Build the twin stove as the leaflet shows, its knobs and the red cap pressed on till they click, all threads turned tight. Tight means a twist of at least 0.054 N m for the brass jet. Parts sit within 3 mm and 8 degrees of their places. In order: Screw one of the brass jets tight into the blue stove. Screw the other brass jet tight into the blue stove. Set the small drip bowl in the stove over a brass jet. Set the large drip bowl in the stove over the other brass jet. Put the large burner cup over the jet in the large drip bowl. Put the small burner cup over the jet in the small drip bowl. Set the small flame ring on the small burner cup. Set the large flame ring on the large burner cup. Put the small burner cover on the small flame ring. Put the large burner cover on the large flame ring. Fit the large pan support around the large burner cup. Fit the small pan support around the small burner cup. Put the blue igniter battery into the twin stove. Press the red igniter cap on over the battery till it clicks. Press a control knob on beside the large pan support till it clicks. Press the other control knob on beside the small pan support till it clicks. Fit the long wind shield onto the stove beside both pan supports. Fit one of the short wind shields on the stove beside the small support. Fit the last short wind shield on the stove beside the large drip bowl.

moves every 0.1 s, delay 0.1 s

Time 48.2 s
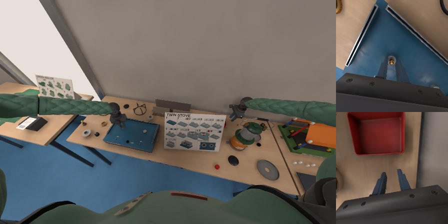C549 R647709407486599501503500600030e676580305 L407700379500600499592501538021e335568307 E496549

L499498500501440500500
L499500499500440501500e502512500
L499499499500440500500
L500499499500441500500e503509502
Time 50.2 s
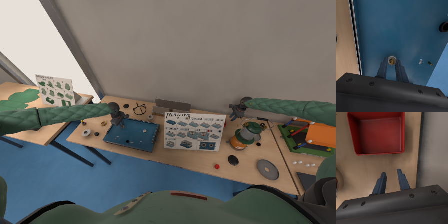C549 R647709407486599501503500600030e676580305 L407700379500600499481499402021e331585296 E496549

L499498500
hold
hold
L499498499500500500487
hold
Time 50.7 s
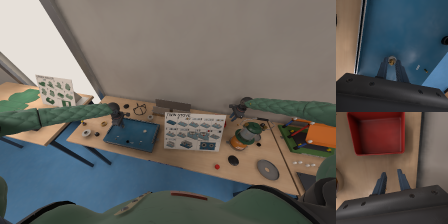C549 R647709407486599501503500600030e676580305 L407700379500600499490499401021e331585296 E496549

hold
hold
L500499499500503500500
L500499498500516500500
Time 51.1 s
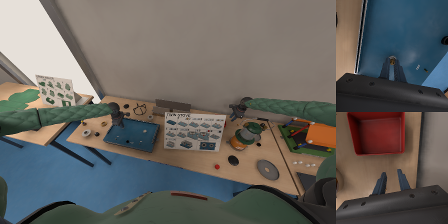C549 R647709407486599500503500600030e676580305 L407700379500600499490499401012e331585296 E496549

L500499498500532500500
L500499498500545500500e505497509
L500499498500554499500e506493512
L500500498500558499500
